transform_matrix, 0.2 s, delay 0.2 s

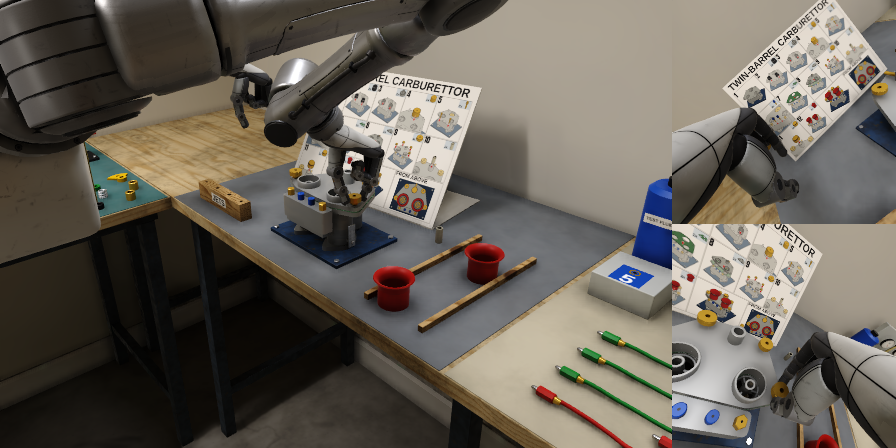R 584 -31 125, -1 0 -100, 96 -27 -1, 9, tips 16 32 134, 17 67 135, 7 48 68, -11 47 60. L 616 326 183, 0 0 -100, -99 11 0, 22, tips 14 -24 134, 17 -77 135, 7 -46 80, -11 -43 71. Base. Camera -51 -726 537, 58 68 -45, 76 -65 -2
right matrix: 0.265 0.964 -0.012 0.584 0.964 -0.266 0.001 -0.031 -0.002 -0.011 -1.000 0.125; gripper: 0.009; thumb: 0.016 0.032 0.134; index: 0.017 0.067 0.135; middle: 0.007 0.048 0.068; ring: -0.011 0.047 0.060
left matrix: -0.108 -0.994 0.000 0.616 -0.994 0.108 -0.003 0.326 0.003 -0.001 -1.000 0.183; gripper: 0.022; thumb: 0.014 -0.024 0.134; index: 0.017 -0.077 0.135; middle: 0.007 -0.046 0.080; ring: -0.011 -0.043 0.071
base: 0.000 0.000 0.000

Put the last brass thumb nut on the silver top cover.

right matrix: 0.583 0.813 -0.013 0.584 0.813 -0.583 -0.005 -0.032 -0.012 -0.008 -1.000 0.124; gripper: 0.000; thumb: 0.017 0.049 0.129; index: 0.019 0.052 0.130; ring: -0.011 0.046 0.060
left index: 0.016 -0.077 0.135; middle: 0.007 -0.047 0.080
